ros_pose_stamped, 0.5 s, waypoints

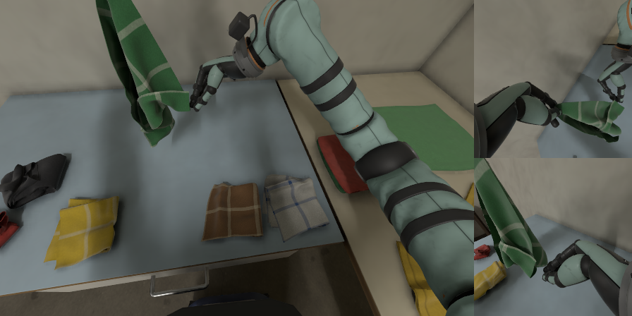R 540 41 312, -50 56 -66, 84 51 -21, 0, tips 12 33 105, 17 43 106, 3 43 105. L 522 121 503, 0 17 -99, -100 3 0, 0, tips 17 -43 102, 17 -49 106, 4 -29 100. Base. Head -5 38. Camera 228 -7 566, 57 -7 -82, -8 -100 3
right_pose: {position: {x: 0.5397, y: 0.0408, z: 0.3125}, orientation: {x: -0.483, y: -0.771, z: -0.114, w: 0.398}}
right_gripper: {position: 0.0000}
right_thumb: {thumb_x: 0.0123, thumb_y: 0.0331, thumb_z: 0.1045}
right_index: {index_x: 0.0174, index_y: 0.0432, index_z: 0.1058}
right_middle: {middle_x: 0.0032, middle_y: 0.0435, middle_z: 0.1049}
left_pose: {position: {x: 0.5217, y: 0.1214, z: 0.5030}, orientation: {x: -0.695, y: 0.714, z: 0.059, w: 0.060}}
left_gripper: {position: 0.0000}
left_thumb: {thumb_x: 0.0173, thumb_y: -0.0429, thumb_z: 0.1018}
left_index: {index_x: 0.0173, index_y: -0.0489, index_z: 0.1060}
left_middle: {middle_x: 0.0042, middle_y: -0.0288, middle_z: 0.0996}
base: {forward: 0.0000, left: 0.0000, turn_left: 0.000}
head: {pan: -0.087, tilt: 0.664}

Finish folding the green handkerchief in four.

right_pose: {position: {x: 0.5462, y: 0.0223, z: 0.3329}, orientation: {x: -0.483, y: -0.769, z: -0.114, w: 0.403}}
right_gripper: {position: 0.0081}
right_thumb: {thumb_x: 0.0126, thumb_y: 0.0287, thumb_z: 0.1046}
right_index: {index_x: 0.0174, index_y: 0.0507, index_z: 0.1052}
right_middle: {middle_x: 0.0031, middle_y: 0.0503, middle_z: 0.1055}
left_pose: {position: {x: 0.5217, y: 0.1213, z: 0.5030}, orientation: {x: -0.695, y: 0.714, z: 0.059, w: 0.060}}
left_gripper: {position: 0.0005}
left_thumb: {thumb_x: 0.0176, thumb_y: -0.0645, thumb_z: 0.0874}
left_index: {index_x: 0.0162, index_y: -0.0250, index_z: 0.0941}
left_middle: {middle_x: 0.0042, middle_y: -0.0290, middle_z: 0.0997}
base: {forward: -0.0001, left: -0.0001, turn_left: 0.000}
